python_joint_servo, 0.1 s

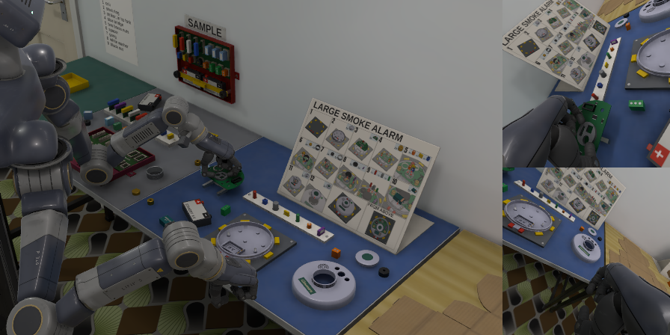R joints 93 59 -68 101 75 -80 -22, 423 -413 115, 0 0 -100, 94 34 0, 11, tips 17 28 106, 17 65 108, 6 43 74, -10 40 66, -21 39 60. L joints 26 26 -37 103 16 -85 3, 519 147 52, 2 -1 -100, -97 25 -3, 20, tips 17 -22 107, 17 -70 108, 7 -45 63, -10 -43 56, -22 -42 51. Torso joints 551. Base. Camera 209 -1402 1070, 21 82 -53, 97 -25 -1
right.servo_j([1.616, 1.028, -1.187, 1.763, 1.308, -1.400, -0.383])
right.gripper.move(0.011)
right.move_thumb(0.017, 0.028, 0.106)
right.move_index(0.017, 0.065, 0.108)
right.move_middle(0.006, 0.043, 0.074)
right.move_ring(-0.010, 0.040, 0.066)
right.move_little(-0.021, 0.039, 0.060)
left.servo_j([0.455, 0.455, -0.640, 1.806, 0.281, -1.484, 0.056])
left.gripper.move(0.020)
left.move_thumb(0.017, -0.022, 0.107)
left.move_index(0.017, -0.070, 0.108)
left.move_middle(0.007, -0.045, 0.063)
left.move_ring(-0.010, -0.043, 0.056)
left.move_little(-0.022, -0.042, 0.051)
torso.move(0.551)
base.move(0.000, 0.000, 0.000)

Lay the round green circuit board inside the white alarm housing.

right.move_index(0.017, 0.064, 0.107)
right.move_middle(0.006, 0.044, 0.074)
left.servo_j([0.343, 0.502, -0.663, 1.795, 0.229, -1.512, 0.188])
left.gripper.move(0.005)
left.move_thumb(0.018, -0.035, 0.102)
left.move_index(0.019, -0.057, 0.103)
left.move_ring(-0.011, -0.042, 0.056)
left.move_little(-0.022, -0.042, 0.050)
